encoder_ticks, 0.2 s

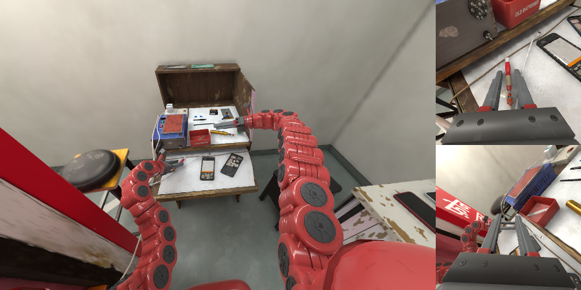R joints 14 34 4 -6 73 -32 127, 761 -73 211, 21 95 -25, 58 -32 -75, 31. L joints 30 9 -20 26 7 -34 127, 715 146 17, 66 -46 -60, -57 -82 0, 26. Torso joints 514. Camera 167 -10 635, 73 -8 -68, -11 -99 0
2209,2440,2088,1976,2875,1689,3491,31,2390,2148,1825,2342,2133,1665,3495,26,514

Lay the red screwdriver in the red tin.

2209,2440,2088,1976,2875,1688,3491,31,2391,2147,1825,2342,2134,1666,3493,26,514
